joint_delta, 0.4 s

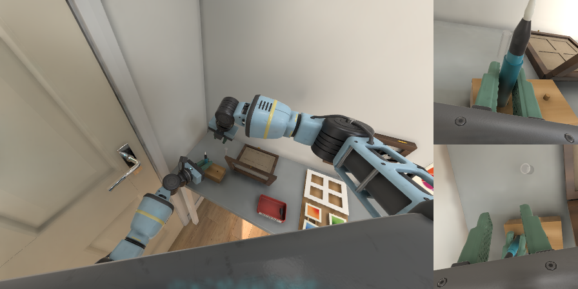R joints 90 22 -86 79 62 -74 -84, 600 -95 176, 37 5 -93, -54 -80 -26, 34. L joints 31 3 -28 73 82 -28 108, 559 -31 66, 60 -78 -18, -79 -62 1, 16. Torso joints 502. Base. Head -8 45. Camera 114 -11 630, 70 -10 -71, -14 -99 0

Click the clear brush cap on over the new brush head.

R475545456466518642032500 L500500500500500500500493 B500500500
